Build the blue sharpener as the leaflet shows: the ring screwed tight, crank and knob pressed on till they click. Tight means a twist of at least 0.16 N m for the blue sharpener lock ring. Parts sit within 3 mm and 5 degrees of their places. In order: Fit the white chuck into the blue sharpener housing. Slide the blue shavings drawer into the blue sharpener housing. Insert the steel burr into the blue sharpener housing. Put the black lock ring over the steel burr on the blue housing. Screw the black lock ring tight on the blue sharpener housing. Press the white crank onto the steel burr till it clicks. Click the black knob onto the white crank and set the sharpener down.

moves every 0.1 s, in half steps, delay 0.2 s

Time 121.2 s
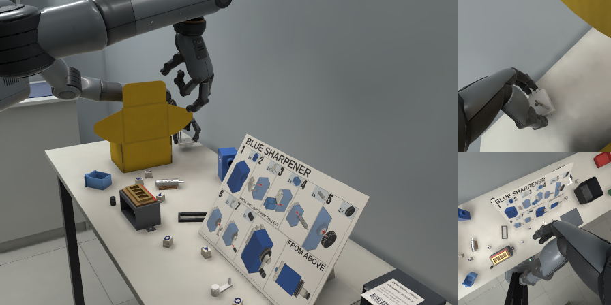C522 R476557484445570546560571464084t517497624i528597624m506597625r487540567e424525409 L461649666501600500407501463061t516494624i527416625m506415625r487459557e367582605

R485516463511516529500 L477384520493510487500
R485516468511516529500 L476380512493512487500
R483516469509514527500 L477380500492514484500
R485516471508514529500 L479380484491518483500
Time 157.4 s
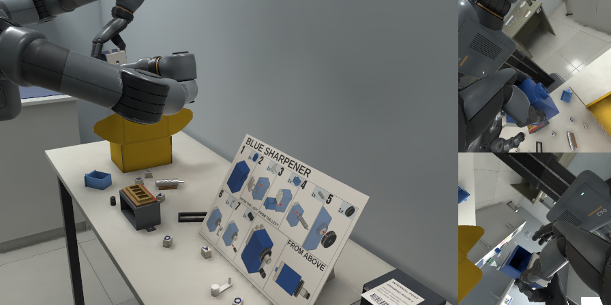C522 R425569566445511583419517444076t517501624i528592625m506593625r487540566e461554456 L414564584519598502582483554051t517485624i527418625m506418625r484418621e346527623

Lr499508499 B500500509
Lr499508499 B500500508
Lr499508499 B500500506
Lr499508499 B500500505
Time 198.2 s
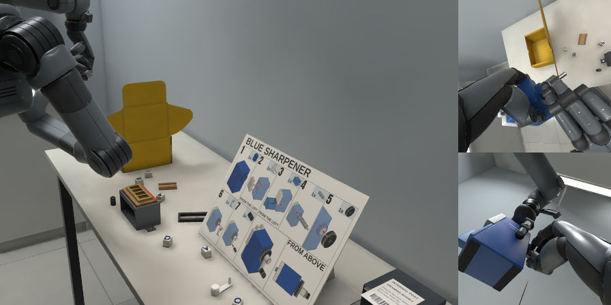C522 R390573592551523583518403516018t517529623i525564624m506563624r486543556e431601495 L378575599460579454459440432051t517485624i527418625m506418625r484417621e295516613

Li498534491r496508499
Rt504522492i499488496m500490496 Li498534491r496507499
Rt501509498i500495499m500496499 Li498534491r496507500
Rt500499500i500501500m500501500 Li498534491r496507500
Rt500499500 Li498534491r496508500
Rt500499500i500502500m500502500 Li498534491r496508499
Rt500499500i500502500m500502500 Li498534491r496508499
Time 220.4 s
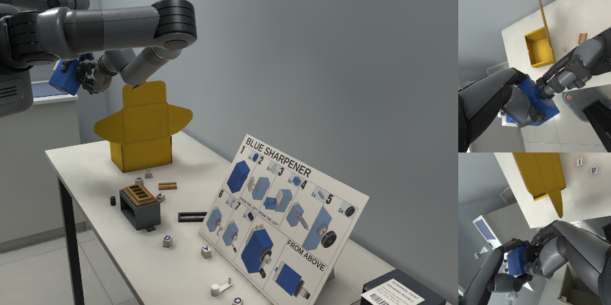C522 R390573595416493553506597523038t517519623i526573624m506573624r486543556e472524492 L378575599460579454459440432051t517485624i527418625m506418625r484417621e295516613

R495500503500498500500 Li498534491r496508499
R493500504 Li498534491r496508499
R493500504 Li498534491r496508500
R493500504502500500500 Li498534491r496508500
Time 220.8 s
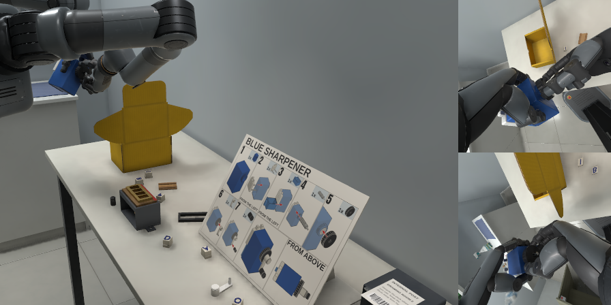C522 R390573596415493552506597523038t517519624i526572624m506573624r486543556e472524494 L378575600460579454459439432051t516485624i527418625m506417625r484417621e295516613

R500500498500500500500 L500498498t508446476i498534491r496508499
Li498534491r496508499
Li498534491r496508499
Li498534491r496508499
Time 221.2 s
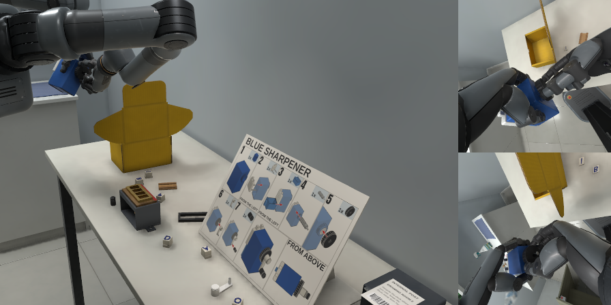C522 R389573596415493552506597523038t517518624i526572624m506573624r486543556e472524494 L378575600460579454459440432051t516485624i527418625m506417625r484417621e295516613

Li498534491r496508499
Li498534491r496508499
R500500500498500501500 Li498534491r496508499
R500500500478498515500 Li498534491r496508500
R498500500456496530500 Li498534491r496508500
R498502501434492544500 Li498534491r496508500
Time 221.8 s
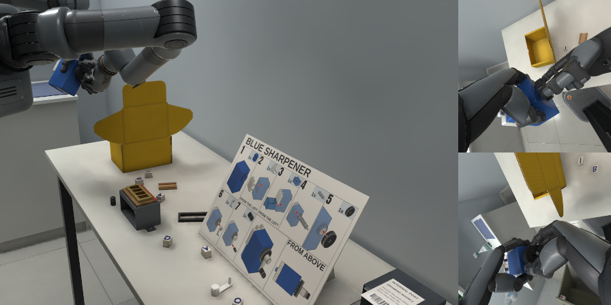C522 R390573596415492552501599516038t516518624i526572624m506573624r486543556e472524494 L378575600460579454459439432051t517485624i527418625m506417625r484417621e295516613

R498502501417490554500 Li498534491r496508499
R498502501410490558500e489506561 Li498534491r496508499
R498502501410490558500 Li498534491r496508499
R496500499410490558500 Li498534491r496508499
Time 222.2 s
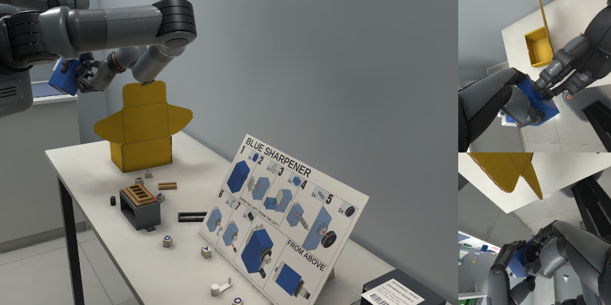C522 R389574596415490552465585460038t516518624i526572624m506573624r486543556e471524504 L378575600460579454459439432051t516485624i527418625m506417625r484417621e295516613

R497500497410490558500e484536556 Li498534491r496508499
R496500499410490558500 Li498534491r496508499
R496500499409492560500 Li498534491r496508499
R496500499409492560500e484548531 Lt508446475i498534491r496508499
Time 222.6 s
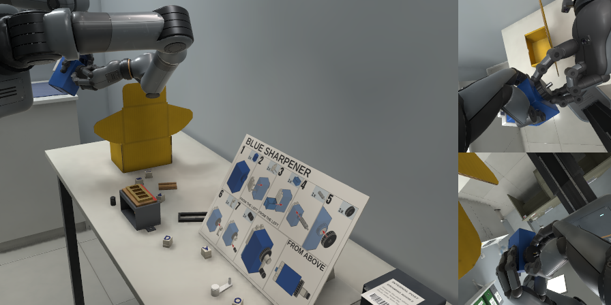C522 R389574596416489553445520419038t516519624i526572624m506573624r486543556e467532516 L378575600460579454459439432051t516485624i527418625m506417625r484417621e295517613

R496500499409490560500 Li498534491r496508499
R496500499410490558500 Li498534491r496508499
R497500497410490558500e494542501 Li498535491r496508499
R497498497409492560500 Lt508446476i498535491r496508499
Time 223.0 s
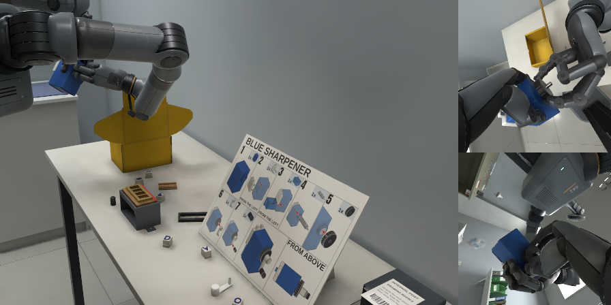C522 R389574596418489556460442429038t516519624i526572624m506573624r486543556e465542520 L378575600460579454459439432051t517485624i527418625m506417625r484417621e295516613

R496498499409492560500e504522484 Li498535491r496508499
R498498500409490560500 Li498535491r496508499
R498498500412490559500e510504476 Li498535491r496507500
R496498499424492550500 Li498535491r496507500
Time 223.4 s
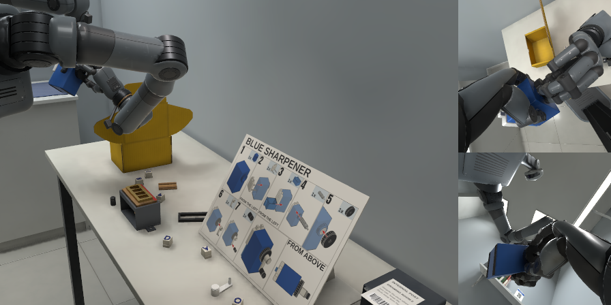C522 R389573596418491557500401484038t516519624i526572624m506573624r486543556e465548517 L378575600460579454459439432051t518485624i527418625m506417625r484418621e295517613

R496498499442494537500 Lt506446476i498535491r496507500
R496500499468498523500 L500498498i498535491r496508499
Li498535491r496508499
R498500501498500501500 Li498535491r496508499
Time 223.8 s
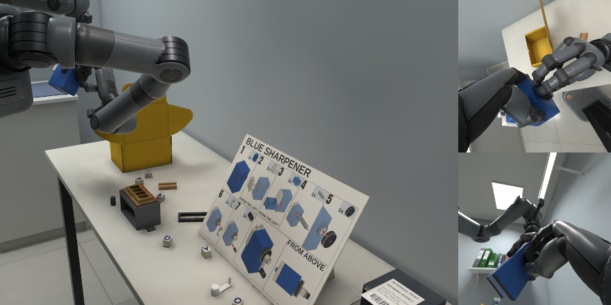C522 R389573595418492557528408527038t516519624i526572624m506573624r486543556e467547513 L378575600460579454459439432051t518485624i527418625m506417625r484417621e295516613

Li498535491r496508499
Rt502514498i500494499m500493498 Li498535491r496508499
R496500499t501505500i500498500m500498500 Li498535491r496508499
R496500499503500497500t500499500i500501500m500501500 Li498535491r496508499
R499500498522502485500t500499500i500501500m500501500e495500513 Li498535491r496508499
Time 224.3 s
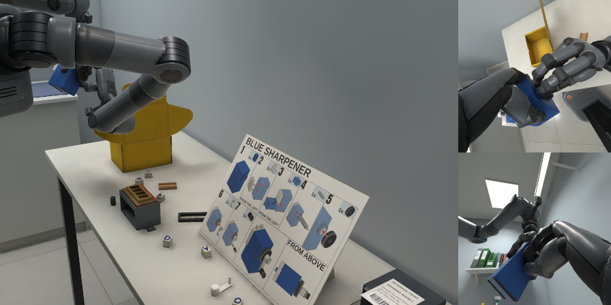C522 R389573596418492557528408528038t516519624i526573624m506573624r486543556e467547513 L378575600460579454459439432051t518485624i527418625m506417625r484418621e295516613

R501500496544504471500t500498500i500502500m500502500 Li498535491r496508499
R503502497566506458500t499498500i500502500m500502500 Li498535491r496508499
R504502499581508447500t500495500i501506500m500506500r500499502e490498526 Li498535491r496508500
R502502499588508443500t500494500i501507500m500507500r500499505 Li498535491r496508500
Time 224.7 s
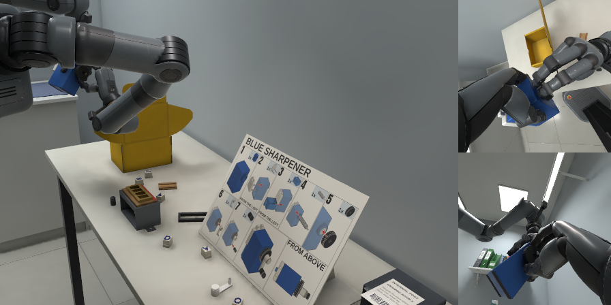C522 R389573595418492557514401505043t517516624i526575625m506575625r486543556e466548515 L378575600460579454459440432051t517485624i527418625m506417625r484417621e295516613

R500502500588508443500t500496500r500499505e492480523 Li498535491r496508500
R498502500588508443500t500498500r500499505 Li498535491r496508499
R500500498586508443500r500499505 Li498535491r496508499
R502500499586508443500r500499505e507454496 Li498535491r496508499
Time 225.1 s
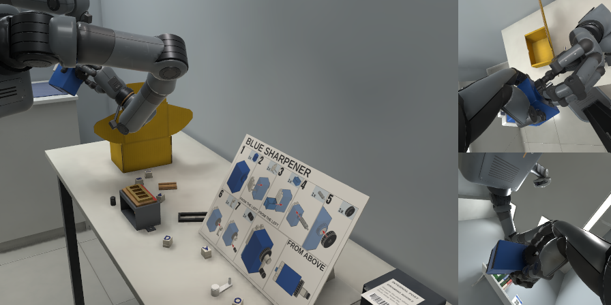C522 R389574595418490556471422444055t516511624i527582625m506582625r487541561e465544520 L378575600460579454459440432051t517485624i527418625m506417625r484417621e295516613

R502500500586508443500 Li498535491r496508499
R502500500586508443500 Li498535491r496508499
R500500498586508443500e514452466 Li498535491r496508499
R500498498586508443500 Li498535491r496508499
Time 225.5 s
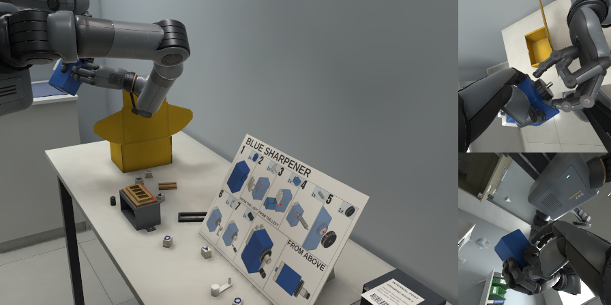C522 R390574595417489555446490417055t516511624i527582625m506583625r487540566e467535517 L378575600460579454459439432051t517485624i527418625m506417625r484417621e295516613

R500498498584510442500 Li498535491r496508499
R500498500586510443500e513460446 Li498535491r496508499
R500498498586508443500 Li498535491r496508499
R500498498586510443500 Li498535491r496508499
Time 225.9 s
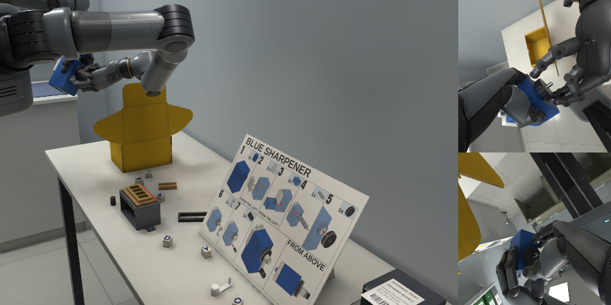C522 R390574595417490555453564439055t516511624i527582625m506583625r487540566e470525506 L378575600460579454459439432051t517485624i527418625m506417625r484417621e295516613

R500498500586510443500 Li498535491r496508500
R500498500585510444500 Li498535491r496508500
R502498500585510444500 Li498535491r496508500
R500498500585510444500 Li498535491r496508499
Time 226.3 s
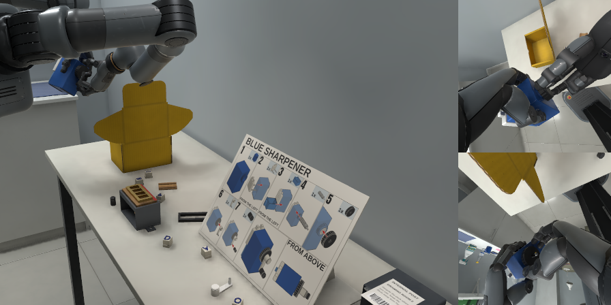C522 R390574595416491554489599498055t516511624i527582625m506583625r487540566e472524494 L378575600460579454459439432051t517485624i527418625m506417625r484417621e295516613

R498496501585510446500 Li498535491r496508499
R495498503572510456500e503552495 Li498535491r496508499
R493498502555508466500t501502500i500497500m500497500 Li498535491r496508499
R498498501531504481500t501505500i500495500m500495500 Li498535491r496508499
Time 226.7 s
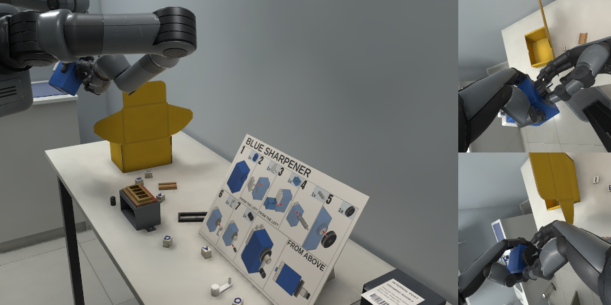C522 R390573596416492554529577557055t516511624i527582625m506583625r487540566e473533491 L378575600460579454459440432051t517485624i527418625m506417625r484417621e295517613

Rm500495500 Li498535491r496508499
Rt500504500i500495500m500495500 Li498535491r496508499
Rt500504500i500495500m500495500 Li498535491r496508499
Rt500504500i500495500m500495500 Li498535491r496508499
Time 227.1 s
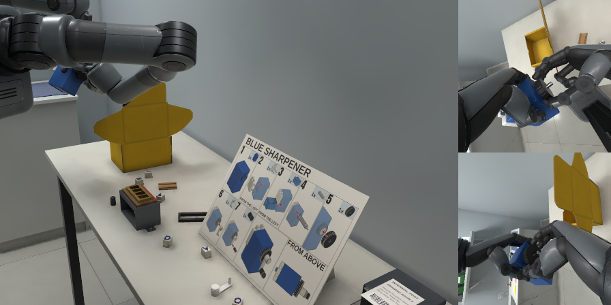C522 R389573596417491555540560570047t517515624i526578625m506578625r487540566e473536491 L378575600460579454459440432051t517485624i527418625m506417625r484417621e295517613

Rt500504500i500495500m500495500 Lt506446476i498535491r496508499
Ri500498499m500498499 Li498535491r496508499
R498500500t501513498i500495499m500495498r500500498 Li498534491r496508500
Rt501522495i499491498m500491497r500500497 Li498534491r496508500
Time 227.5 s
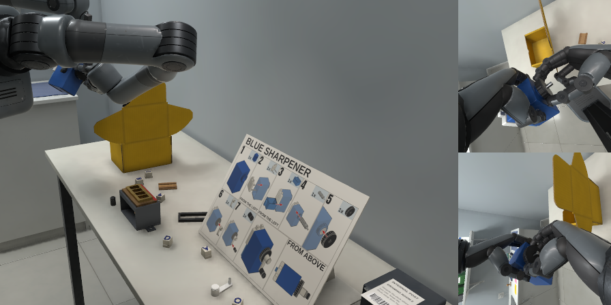C522 R389573596417491555539560570041t517517624i526573625m506574625r487540566e473536491 L378575600460579454459440432051t517485624i527418625m506417625r484417621e295517613

R500500498496500501500t502524494i499489498m500490497 Li498534491r496508500
R500502498478498513500t501521495m500489497r500500497 Li498535491r496508499
R500502500456496529500t501516497i499491499m500491498r500500497 Li498535491r496508499
R500502500434494544500 Li498535491r496508499
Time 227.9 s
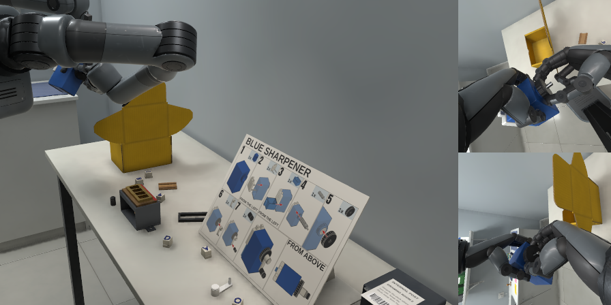C522 R389573596417492555538563567038t517519623i526573624m506574624r487540564e473534491 L378575600460579454459439432051t517485624i527418625m506417625r484417621e295517613

R500502500419492553500t502518497m500491498r500500497 Li498535491r496508499
R500502500413490555500t502521496i499490498m500490497 Lt507446476i498535491r496508499
R500502500412490557500t502523495i499489498m500489497r500501497 Li498535491r496508499
R500502498412490557500t503525494i499489497m500488496 Li498535491r496508500
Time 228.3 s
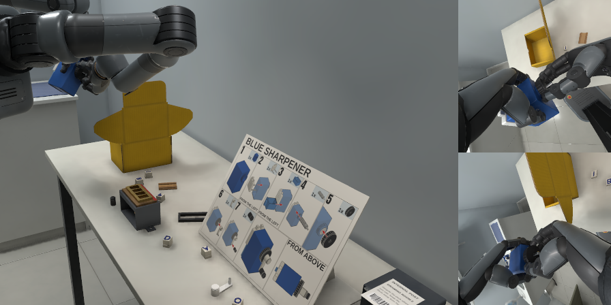C522 R389574596417491555507596526038t516518624i526572625m506573625r487540560e472524494 L378575599460579454459439432051t517485624i527418625m506417625r484417621e295517613

R499502498413490555500r500501498 Li498535491r496508500
R499500498413490555500r500501498e490500557 Li498535491r496508500
R499500498412490557500 Li498535491r496508499
R499500498414490557500 Li498534491r496508499
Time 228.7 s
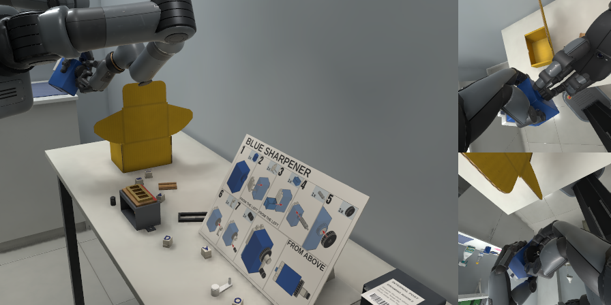C522 R389574596417492555465585461038t516518624i526572624m506573625r487541558e470522505 L378575599460579454459439432051t517485624i527418625m506417625r484417621e295517613

R499502498414490557500e484538556 Li498535491r496508499
R499500498414490557500 Li498535491r496508499
R499500498414492557500e484546539 Li498535491r496508499
R499500496414492557500 Li498535491r496508499
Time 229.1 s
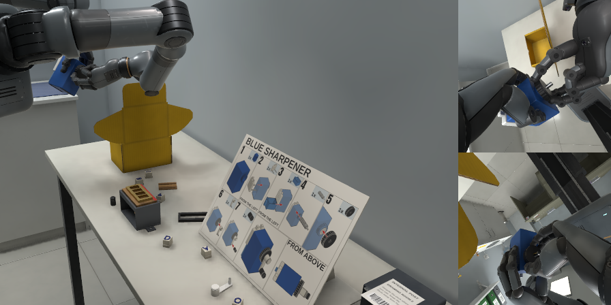C522 R389574596417492555445522420037t516519623i526572624m506573625r487542556e467530517 L378575600460579454459440432051t517485624i527418625m506417625r484417621e295516613

R499498496414492557500e489550520 Li498535491r496508499
R499498498414492557500 Li498535491r496508500
R499498498414492557500e496538501 Li498535491r496508500
R500498498414492557500 Li498535491r496508499
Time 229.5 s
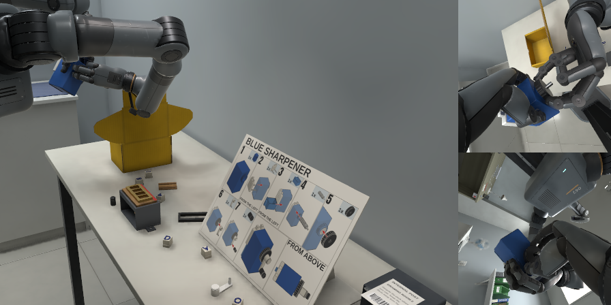C522 R389574596417492555457446427037t516519623i526572624m506573625r487542556e464540522 L378575600460579454459439432051t517485624i527418625m506417625r484417621e295517613

R500498498414490557500e503520486 Li498535491r496508499
R500498498414492557500 Li498535491r496508499
R500498500415492556500e510504478 Li498535491r496508499
R500500500427494546500 Li498535491r496508499
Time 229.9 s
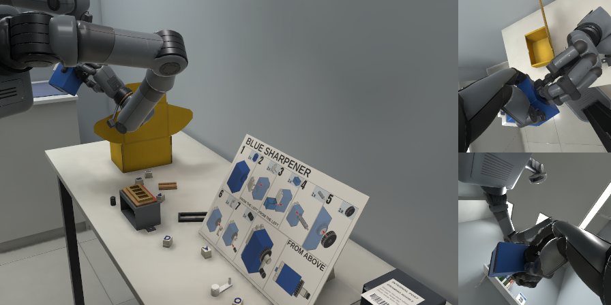C522 R388573596417491554496402478037t516519623i526572624m506573625r487542556e465545520 L378575600460579454459439432051t517485624i527418625m506417625r484417621e295516613

R500500498446496536500 Li498535491r496508499
R500500498468498521500t503520496i499490498m500489497r500501500 Li498535491r496508499
Rt503518496i499491498m500490497 Li498535491r496508500
Rt503517497i499492499m500491498 Li498535491r496508500
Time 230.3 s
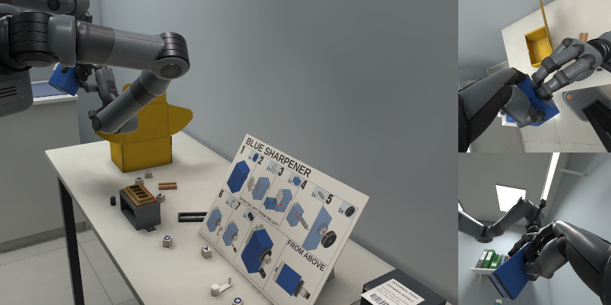C522 R388573595417491555528408527037t517519623i526572624m506573625r487542556e467545515 L378575600460579454459439432051t517485624i527418625m506417625r484417621e295516613

Rt502519496i499491498m500490497 Li498535491r496508500
R500500500t501513498i499494499m500493498 Li498535491r496508499
Rt500504499i500497499m500498499 Li498535491r496508499
R502500499505500497500t500499500i500500499m500501500 Li498535491r496508499
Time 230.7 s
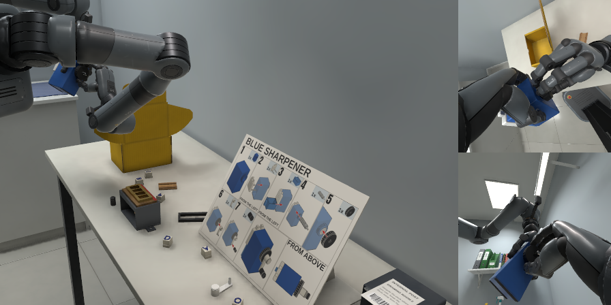C522 R389573596417492555528409529038t518519624i526573625m506573625r486543556e467545515 L378575600460579454459439432051t517485624i527418625m506417625r484417621e295516613

R507500498524500485500t500499500i500501500m500501500e495498513 Li498535491r496508499
R507502496544504471500t500499500i500502500m500502500 Li498535491r496508499
R505502497566506458500t500498500i500502500m500502500 Li498535491r496508499
R502500499581508447500t499495500i500505500m500506500r500499502e490498522 Li498535491r496508499
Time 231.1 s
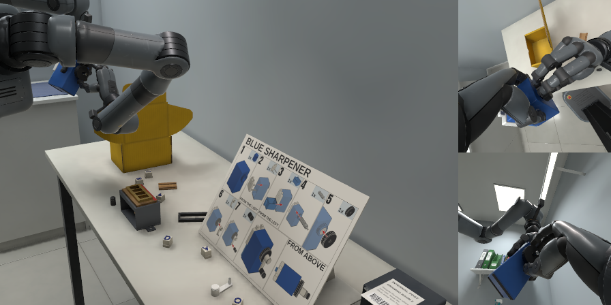C522 R389573595417492555518402512042t518516624i526575625m506575625r486543556e466545517 L378575599460579454459439432051t517485624i527418625m506417625r484417621e295516613

R500500498587508445500t499494500i501507500m500507500r500499505 Li498535491r496508500
R499500498587508445500r500499505e493480521 Li498535491r496508500
R500500498588508443500r500499505 Li498535491r496508500
R500500500588508443500r500499505 Li498535491r496508499
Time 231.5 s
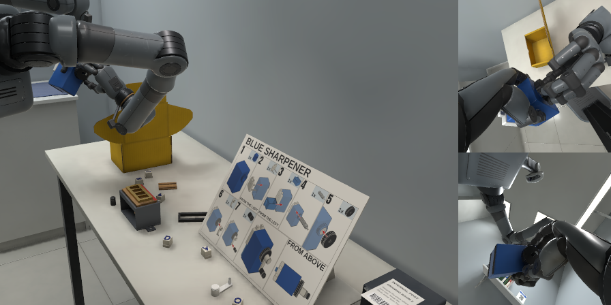C522 R390574595417491555477416451054t517511624i527582624m506582625r487542560e464543521 L378575600460579454459440432051t517485624i527418625m506417625r484417621e295516613

R500500500588510443500r500499505e508458494 Li498535491r496508499
R500500500588510443500 Li498535491r496508499
R500500498586508443500t500501500e512448474 Li498535491r496508499
R500498498586508443500 Li498535491r496508499
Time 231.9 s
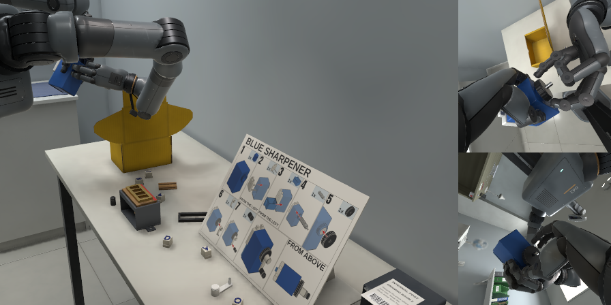C522 R390574595417491555447480417056t517510624i527583624m506583625r487541566e466534519 L378575600460579454459439432051t517485624i527418625m506417625r484417621e295517613

R500498500586508443500 Li498535491r496508499
R500498500586508443500e514460450 Li498535491r496508499
R502498499585508444500 Li498535491r496508499
R500498498585508444500e509470445 Li498535491r496508499
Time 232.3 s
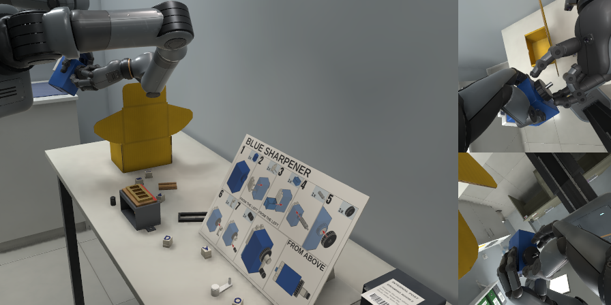C522 R390574595417491555451556434055t517511624i527583624m506583625r487541566e469525510 L378575600460579454459439432051t517485624i527418625m506417625r484417621e295516613

R500500500588510443500 Li498535491r496508500
R500498500588510443500 Li498535491r496508500
R500498500585510444500 Li498535491r496508500
R500498500585510444500 Li498535491r496508499
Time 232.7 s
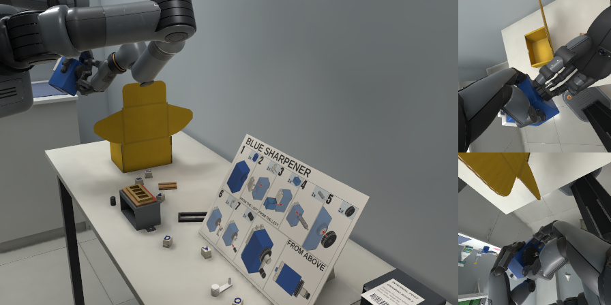C522 R390574595417491554483598491055t517511624i527583624m506583625r487541566e471522497 L378575600460579454459439432051t517485624i527418625m506417625r484417621e295517613

R500498500587510445500 Li498535491r496508499
R498498501585510446500 Li498535491r496508499
R495496503573508454500 Li498535491r496508499
R495496503556508464500t500503500i500497500m500497500 Li498535491r496508499
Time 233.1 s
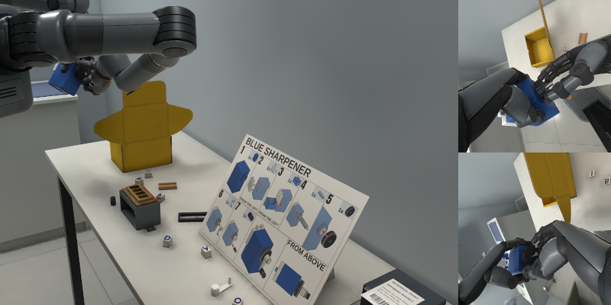C522 R390574596416491554526581552055t517511624i527583624m506583625r487541566e473531490 L378575600460579454459440432051t517485624i527418625m506417625r484417621e295517613

R496500501531504481500t500505500i500495500m500495500e499538498 Li498535491r496508499
Rm500495500 Li498535491r496508499
R500500500t500504500i500495500m500495500 Li498535491r496508499
Rt500504500i500495500m500495500 Li498535491r496508499
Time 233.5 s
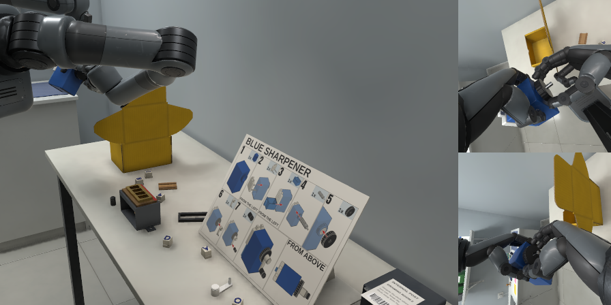C522 R389573596416492554540559570048t517515624i526579624m506579625r487541566e473539489 L378575600460579454459440432051t517485624i527418625m506417625r484417621e295516613

Rt500504500m500494500 Li498535491r496508500
Rt500504500i500496500m500494500 Li498535491r496508500
Rt500499500i500496500m500500499 Li498535491r496508500
Ri500496500 Li498535491r496508499
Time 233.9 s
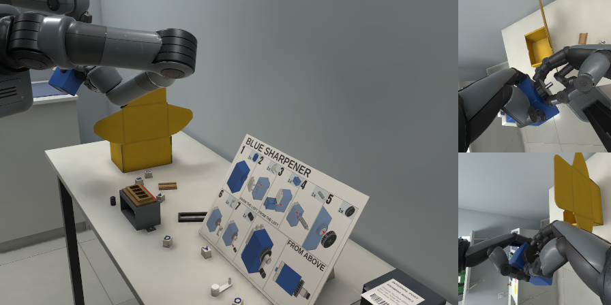C522 R389573596416491554539559570041t517517624i526574624m506574625r487541566e473539489 L378575600460579454459439432051t517485624i527418625m506417625r484417621e295516613

Rt500505499i500499500m500496499 Li498534491r496508499
Rt501515497i500496499m500491498r500500498 Li498534491r496508499
Rt501524495i499492498m500487497r500500497 Li498534491r496508499
Rt501518497i499493499m500490498 Li498535491m499521494r496508499
Rr500500497 Li498535491r496508499
Rt501516497m500490497r500500497 Li498535491r496508499
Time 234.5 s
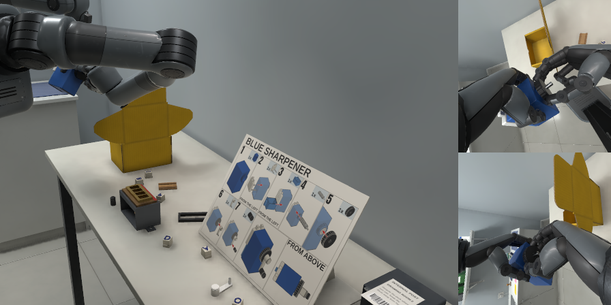C522 R389573596416491554539559570038t517519623i526572624m506573625r487541564e473539489 L378575600460579454459440432051t517485624i527418625m506417625r484417621e295516613

Li498535491r496508499
Rr500500497 Li498535491r496508500
R498500500497500503500 Li498535491r496508500
R498500500478498515500 Li498535491r496508500
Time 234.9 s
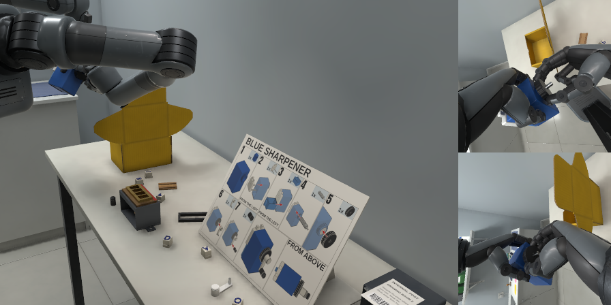C522 R389573596416491554539559570038t517519623i526572625m506573625r487541561e473539489 L378575600460579454459440432051t517485624i527418625m506417625r484417621e295516613

R499502498454496530500r500501497 Lt508446476i498535491r496508499
R499502498430494543500 Li498535491r496508499
R499502498415492554500 Li498535491m499521494r496508499
R500502500410490558500t502520496i499492498m500489497r500501499 Li498535491m499521494r496508499
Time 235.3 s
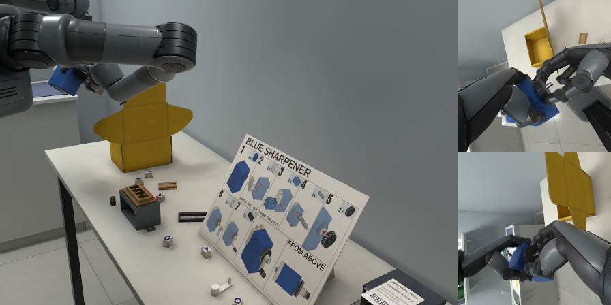C522 R389574596417491555527580554038t517518623i526572625m506573625r487541558e473530491 L378575600460579454459439432051t517485624i527418625m506417625r484417621e295516613

R500502500410490558500t502522495i499490497m500488496 Li498535491r496508499
R500502500410490558500t502524495m500487496 Li498535491r496507499
R500500498410490558500i499490498 Lt506446476i498535491r496507499
R499500498410488558500 Li498535491r496507500
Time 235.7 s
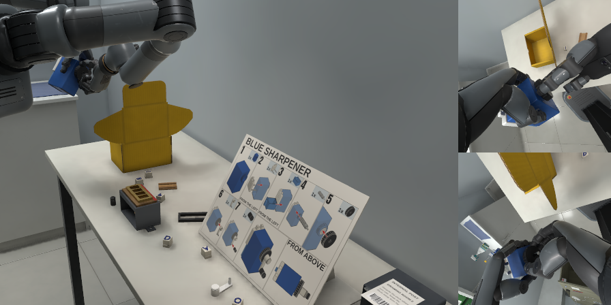C522 R389574596417491556483598491038t517519623i526572624m506573625r486542557e470519500 L378575600460579454459439432051t518485624i527418625m506418625r484418621e295516613

R499500498410488558500t503523495e486520565 Li498535491r496507500
R499500498410490558500 Li498535491r496507500
R497500497410490558500e484540556 Li498535491r496508499
R497500497409490560500 Li498535491r496508499
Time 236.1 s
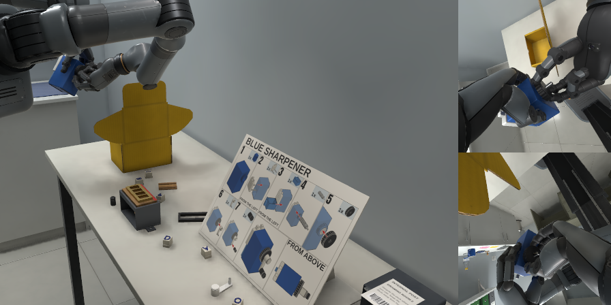C522 R389574596417492555449553432037t516519623i526572624m506573625r486542557e467523514 L378575600460579454459440432051t518485624i527418625m506418625r484417621e295516613

R499500498411492561500e484548541 Li498535491r496508499
R499500498412492559500 Li498535491r496507499
R499500498412492559500 Li498535491r496507499
R499500496409492560500e494550507 Li498535491r496507499
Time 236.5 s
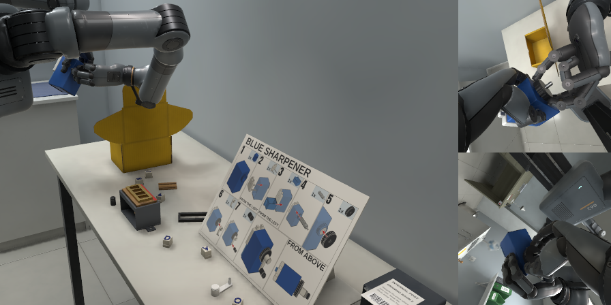C522 R389574596417492555448474418037t517519623i526572624m506573625r486542557e464533523 L378575600460579454459440432051t518485624i527418625m506418625r484418621e295516613

R499498498409492560500 Li498535491r496507500
R499498498411492561500e499530496 Li498535491r496507500
R499498498414492557500 Lt506446476i498535491r496507500
R499500498429492547500 Li498535491r496508499
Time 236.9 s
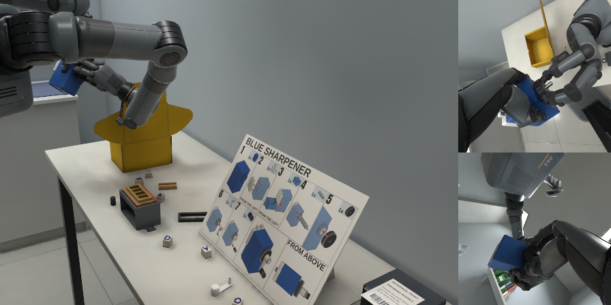C522 R389574596417492555481411458037t517519623i526572625m506573625r486542557e463541523 L378575600460579454459439432051t518485624i527418625m506418625r484417621e295516613

R500500498448494535500e508502485 Li498535491r496508499
R500498500463498524500 Li498535491r496508499
R500498502473498516500 Li498535491r496507499
R500500500478498513500 Li498535491r496507499
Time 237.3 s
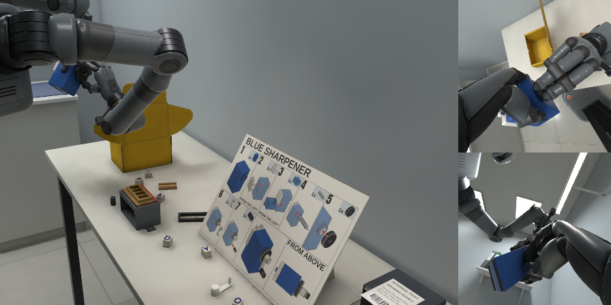C522 R388573595417491555514401504037t516519623i526572625m506574625r486542557e465543520 L378575600460579454459439432051t518485624i527418625m506418625r484418621e295516613

R500500500480498514500t506523495 Li498535491r496508499
R500500500485500511500 Li498535491r496508500
R500500500490500506500 Li498535491r496507500
R500500500505500497500 L500498500500500500500i498535491r496508499
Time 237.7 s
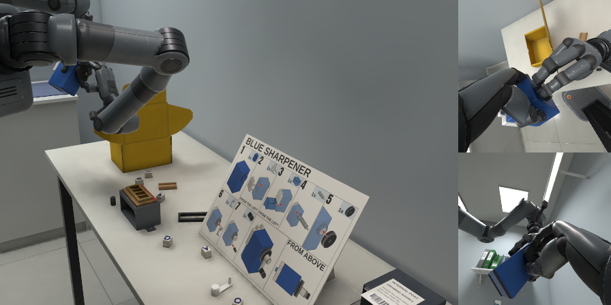C522 R388573596417491555523405520037t515519623i526572625m506574625r486542557e465543519 L378575600460579453460439432051t518485624i527418625m506418625r484418621e295516613

R500500500507500496500 Lt505446476i498535491r496508499
Li498535491r496508499
Li498535491r496508499
Li498535491r496508499
